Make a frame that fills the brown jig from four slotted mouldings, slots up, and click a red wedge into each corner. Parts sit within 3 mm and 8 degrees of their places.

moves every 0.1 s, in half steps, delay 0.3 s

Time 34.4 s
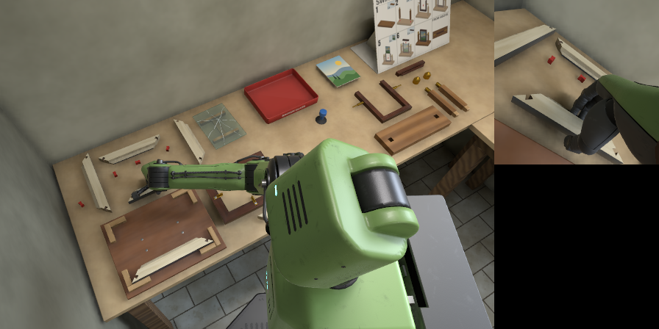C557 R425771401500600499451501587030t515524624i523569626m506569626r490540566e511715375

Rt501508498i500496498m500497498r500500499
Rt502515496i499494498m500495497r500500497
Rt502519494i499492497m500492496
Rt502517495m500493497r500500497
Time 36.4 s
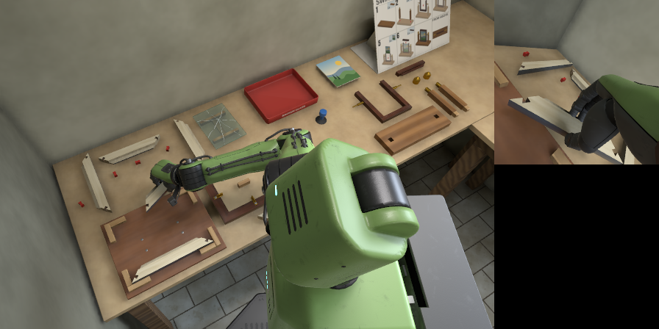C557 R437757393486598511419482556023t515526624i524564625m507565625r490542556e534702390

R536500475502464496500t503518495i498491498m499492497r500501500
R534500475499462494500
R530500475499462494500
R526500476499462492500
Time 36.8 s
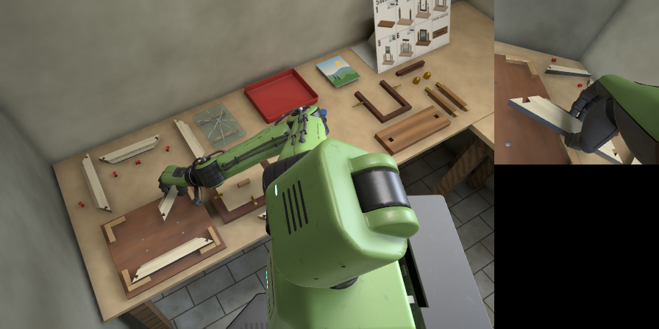C557 R445756387484598508407482531023t515526624i524564625m507565625r490542556e541690399

R522500476499464492500
R520500476499464492500
R520500476499464490500
R518502476499462490500
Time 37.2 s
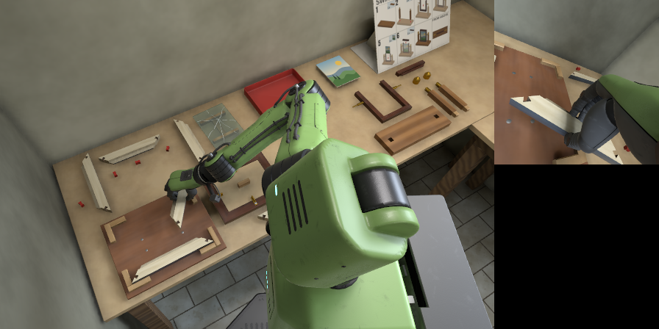C557 R452756382487599504401486504023t516527624i524564626m506565625r490543556e539676407

R518502474499462490500
R516502477499464490500
R514502479497470492500
R511504483497474494500
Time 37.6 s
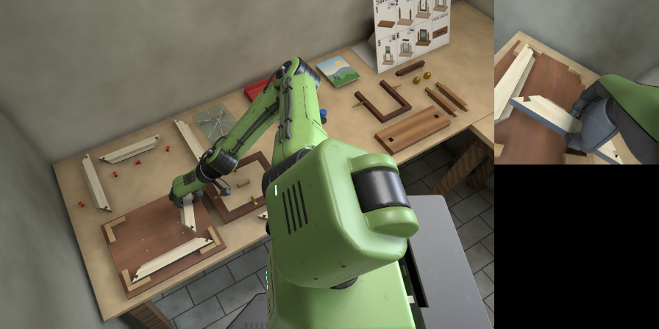C557 R456755377492600501403493477023t516527624i524564626m506565625r490543556e532663412

R509504485499480494500
R505504490500488496500
R501504494500494498500
hold
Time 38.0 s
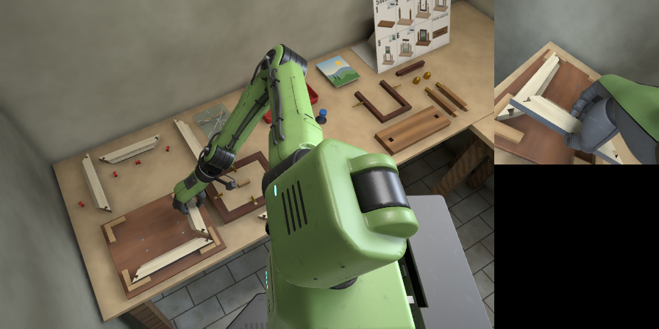C557 R460755373498600499410497456023t516527624i524564626m506565625r490543556e523655414

R498504498t501518495
hold
R498506498
R498514498e498508500
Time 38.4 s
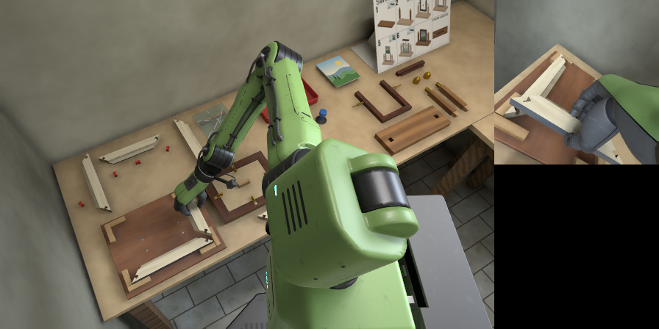C557 R461755372499600499412499453023t516527624i524564626m506565625r490543556e520652414

R498528498e496522500
R496538496e496532500
R496536496e496528500
hold
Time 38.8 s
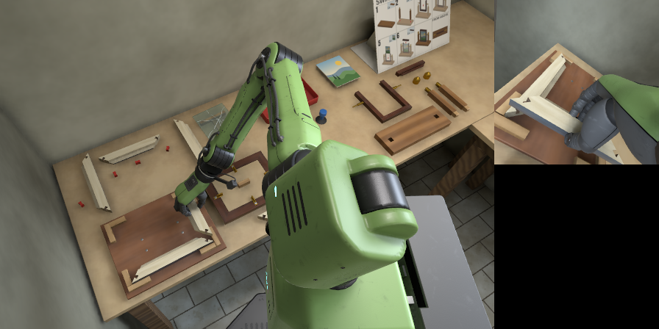C557 R461756372499600499412499453023t515527624i524564626m506565625r490543556e520653414

R498508498
hold
hold
hold
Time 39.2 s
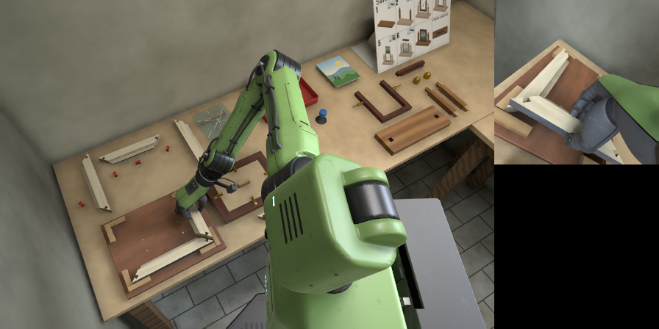C557 R461761372499600499412499453023t515527624i524564626m506565625r490543556e520659414

R498506496498498498500
R498504496
R496504496498498498500
hold
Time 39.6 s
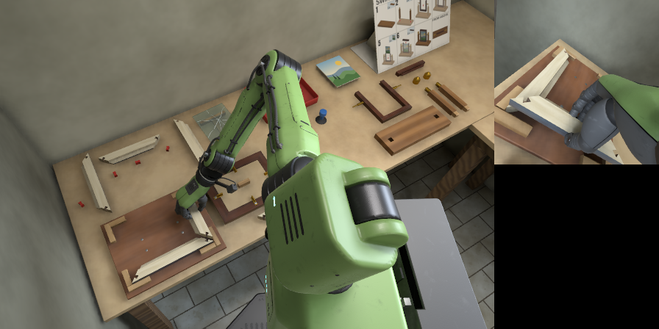C557 R461761372499600498412499453023t515527624i524564626m506565625r490543556e520658414

hold
hold
hold
hold
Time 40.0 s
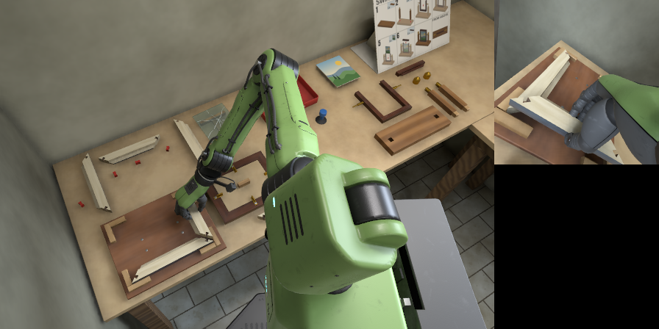C557 R461761372500600497413499452023t515527624i524564626m506565625r490543556e518658414

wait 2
R498510498
R498522498e500516500
R498538498e500532500
R498546498e498538500
R496540498e496532500
R496524496e496516500
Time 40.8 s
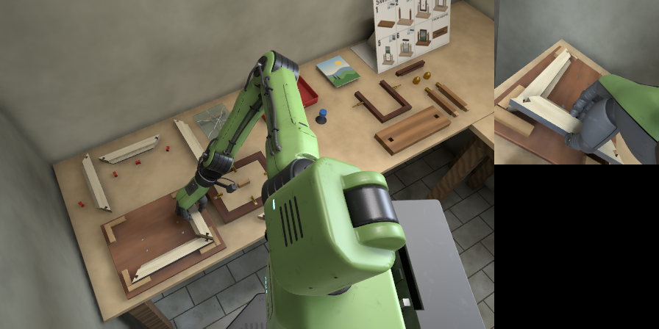C557 R461763372500600497413499452023t515527624i524564626m506565625r490543556e518659414

R498510498e498504500
Rt501518495i499491497m500494498
hold
hold
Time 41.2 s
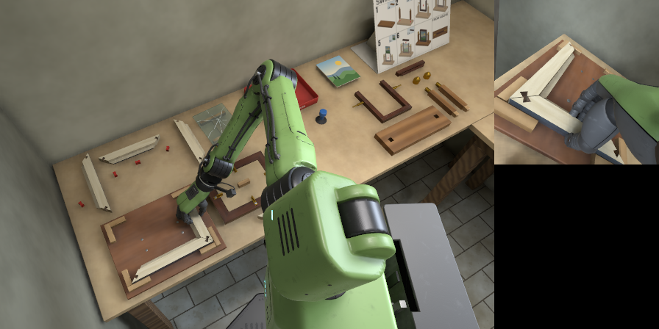C557 R460769372500600497413499452023t515526624i524564626m506564625r490543556e518666414

Rt500511498i499494499m500496499
Rt500502500i500499500m500499500
Rt500499500i500501500m500501500
Rt500498500i500503500m500503500
Rt500497500i500504500m500504500
Rt500495500i500508500m500506500r500499501
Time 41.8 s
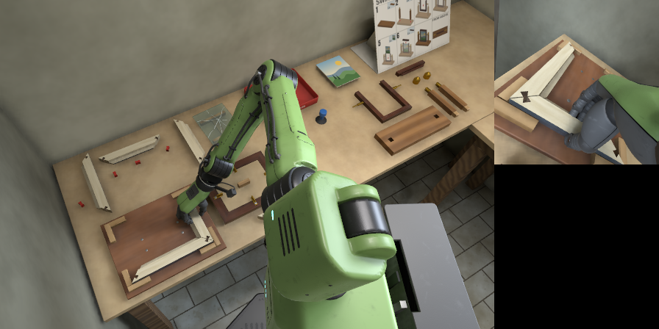C557 R461768372500600497412499452024t515525625i524565626m507565625r490543556e518666414

Rt500497500m500506500r500499505
Ri500504500r500497507
Rm500502500r500498507
Ri500499500r500499505
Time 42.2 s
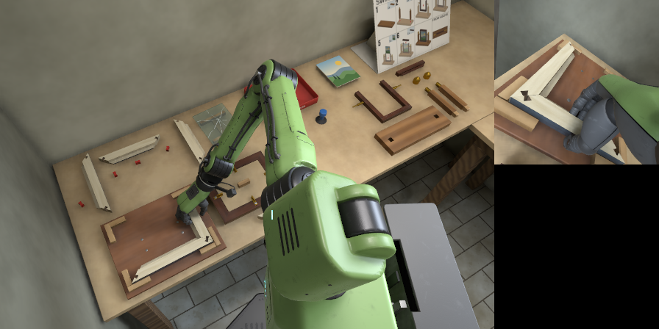C557 R461769372500600497413499452034t515522625i524571626m507570625r490543557e518666414

R498506496502500500500t500501500i500498500m500499500r500500503
R498504496504500498500
R498500496508500495500
R496498494513500493500
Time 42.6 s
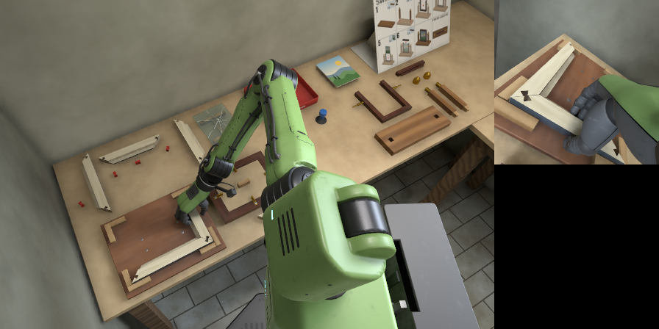C557 R461769372500600497413499452037t515521625i524573626m507573625r490540564e518666414

R495496492519500492500
R495492490526500494500
R495482486528500498500
R492468475524500504500
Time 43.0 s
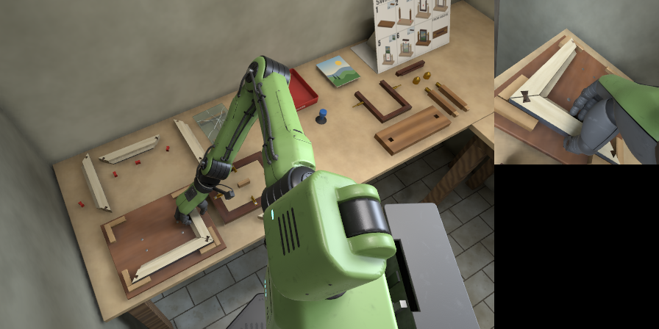C557 R461768372504600505413506452035t515522625i524571626m507572625r490540565e513662414

R489458469521502508500
R489456469515504509500
R492466475509504507500
R495484486504502504500
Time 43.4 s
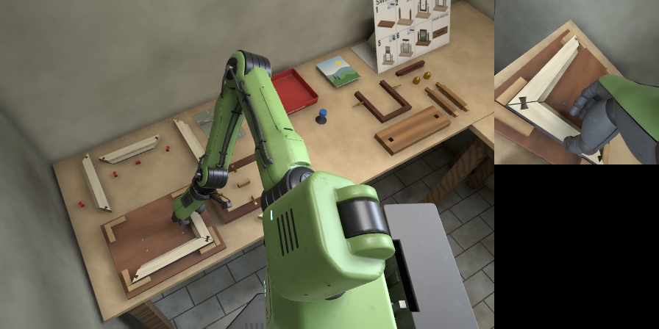C557 R460763370505598521413514454035t515522625i524571626m507572625r490540565e502656412

hold
hold
hold
B500500496
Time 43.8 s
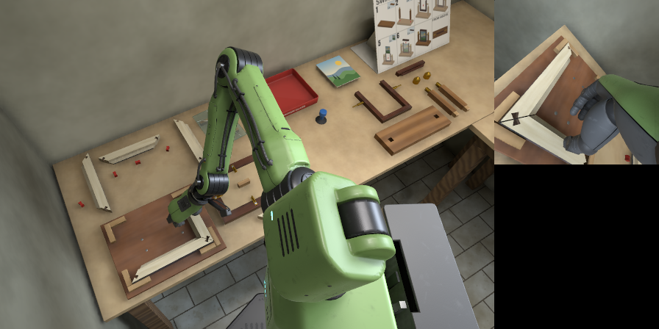C557 R458755365500596529411513457035t515522625i524571626m507572625r490540565e497652410

B500500488
B500500477
R502506498 B500500466
B500500456
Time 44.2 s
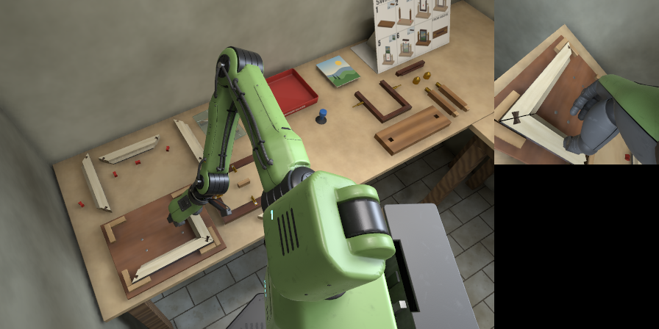C557 R458755366500596529410513458035t515522625i524571626m507572625r490540565e497652410

B500500447
B500500440
R500506498 B500500433
B500500428
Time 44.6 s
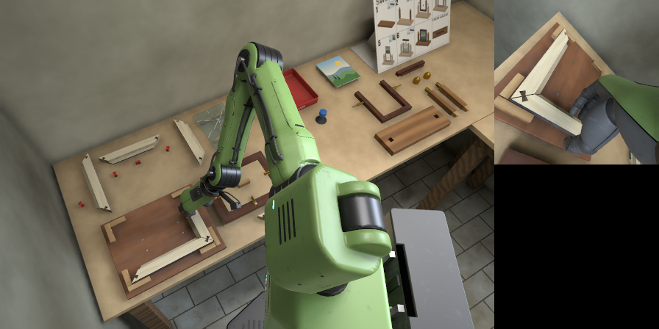C557 R466755373503596529407513466035t515522625i524571626m507572625r490540565e508652414

B500500424
R500504498 B500500420
B500500418
R500504498 B500500419
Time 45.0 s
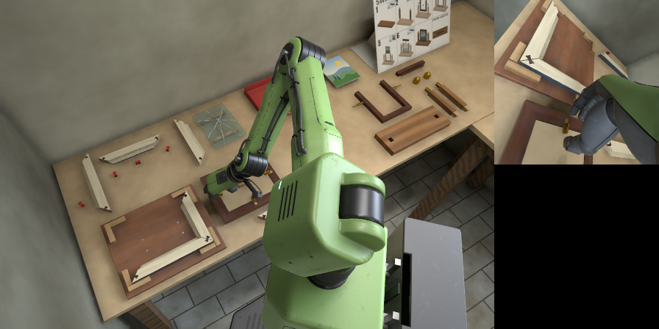C557 R487755388509596528402513487035t515522625i524571626m507572625r490540565e534652418

B500500420
B500500422
B500500426
B500500432
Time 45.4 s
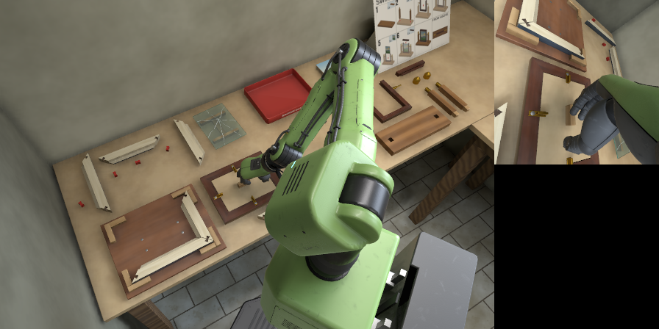C557 R509755397515596525401513508035t515522625i524571626m507572625r490540565e565652416

B500500439
B500500446
R496504498 B500500455
B500500464
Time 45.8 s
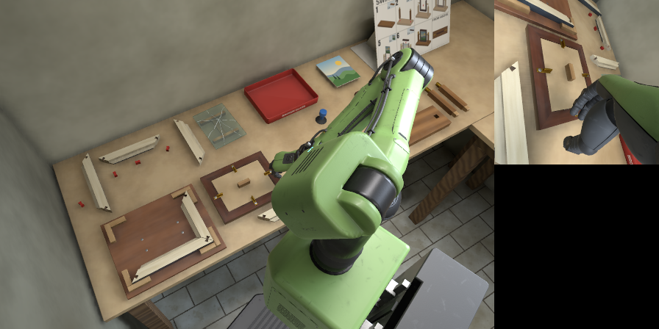C557 R537755402520596520406513532035t515522625i524571626m507572625r490540565e593652408

B500500474
B500500484
R494506501 B499500497
B495500514
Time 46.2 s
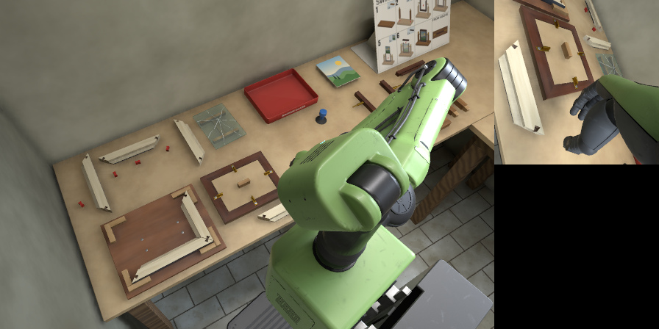C557 R550755402523596518410513542035t515522625i524571626m507572625r490540565e609652400

R496506498 B488500533
R496504496 B482499550
B478499558
B478499556
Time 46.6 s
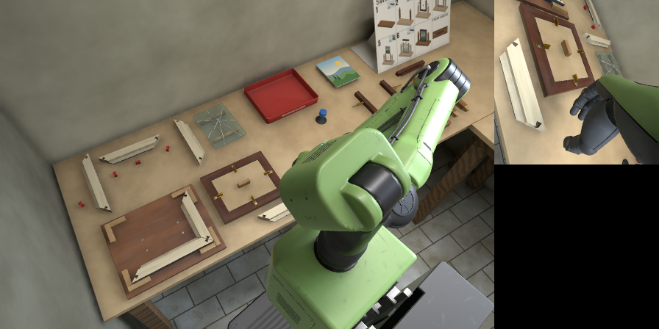C557 R551755402523596518410514542035t515522625i524571626m507572625r490540565e611651399

B482499546
B489500531
hold
R498508500
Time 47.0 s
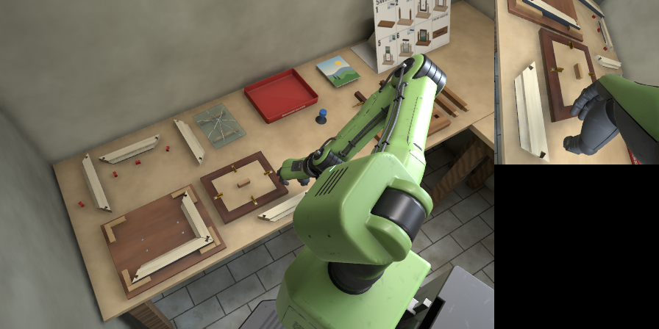C557 R539755394520596521405514528035t515522625i524571626m507572625r490540565e598651402

hold
hold
hold
hold
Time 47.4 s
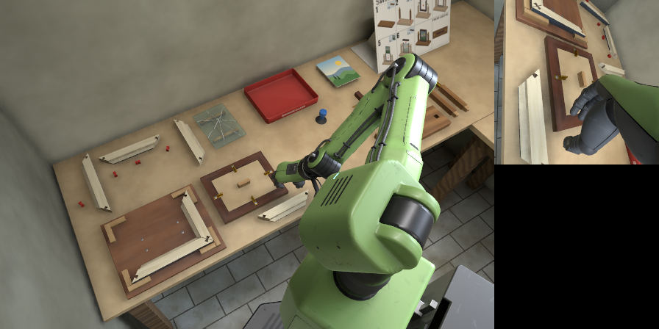C557 R536755393519596522404514524035t515522625i524571626m507572625r490540565e594651403

hold
R502506496500506504500
R507504493499514508500
R511504489499522512500
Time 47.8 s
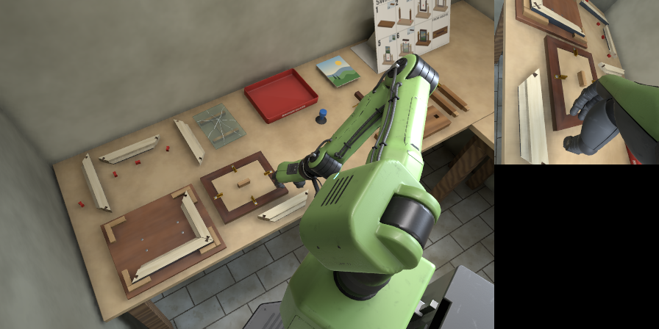C557 R536755393519596522404513524035t515522625i524571626m507572625r490540565e595652402

R513506485497526514500
R511508483497530516500
R509508483500532518500
R504510482499534516500
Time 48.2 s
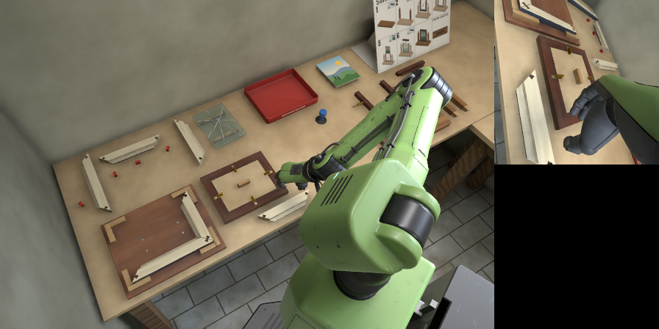C557 R538755392515597519407507535035t515522625i524571626m507572625r490540565e604657398

R500512480497534516500
R496514482495534514500
R491518485495534512500
R487520485495536510500
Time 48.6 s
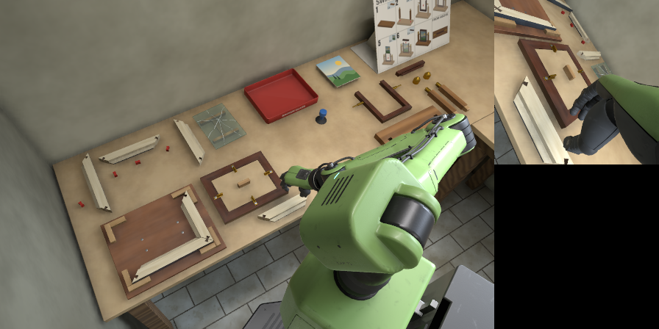C557 R540756388507599515418497557035t515522625i524571626m507572625r490540565e623677382

R483520487493536509500
R481520490491530507500
R483520493492524505500
R486518495492516503500
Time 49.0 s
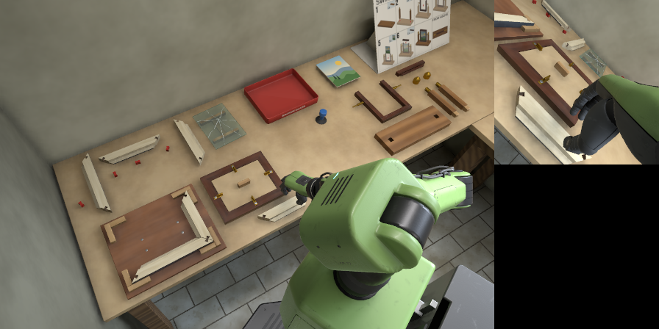C557 R538759384502600509436494576035t515522625i524571626m507572625r490540565e628701359

R490514495494512503500
hold
hold
hold
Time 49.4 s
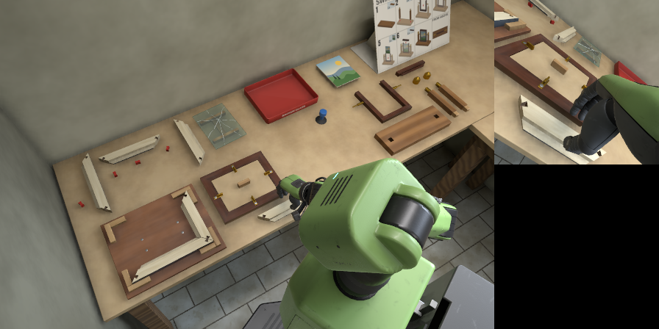C557 R534762383500600504448496585035t515522625i524571626m507572625r490540565e621717345

hold
hold
R502500496
hold
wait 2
